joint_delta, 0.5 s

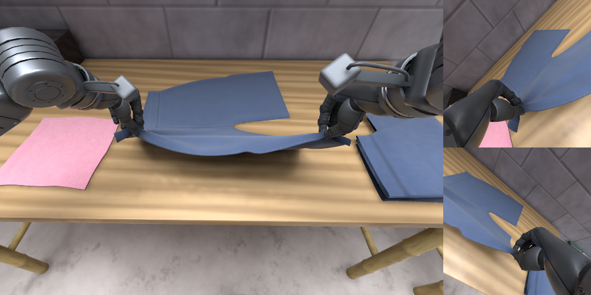R joints 100 54 -59 134 75 -104 72, 415 -190 192, 0 0 -100, 100 -1 0, 0, tips 16 54 119, 21 67 125, 3 61 124, -13 61 121, -27 63 110. L joints 83 52 -56 120 63 -89 47, 499 191 131, 0 0 -100, -98 21 0, 0, tips 17 -41 126, 22 -55 127, 9 -53 126, -13 -47 122, -27 -49 110. Torso joints 185. Base. Head 0 40. Camera 157 0 464, 65 0 -76, 0 -100 0

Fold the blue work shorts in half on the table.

R578500467478550504501500t505525482i499480493m501491496r500500500l500500500 L521501510518519467525500t504452472i497530486m496515492r500500500l500500500 B500500500
